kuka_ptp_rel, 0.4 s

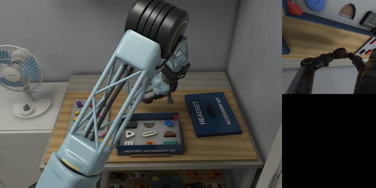R joints 59 42 22 100 20 30 -149, 678 -419 108, 42 17 -89, -2 98 18, 43, tips 0 5 166, 30 127 155, 0 72 178, -30 127 155. Torso joints 535. Base. Camera -302 -151 943, 77 -15 -63, -22 -98 -3

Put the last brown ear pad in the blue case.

PTP_REL {A1 8.42, A2 -5.51, A3 3.30, A4 13.99, A5 6.80, A6 -8.87, A7 -3.12}
GRIP(28.4)
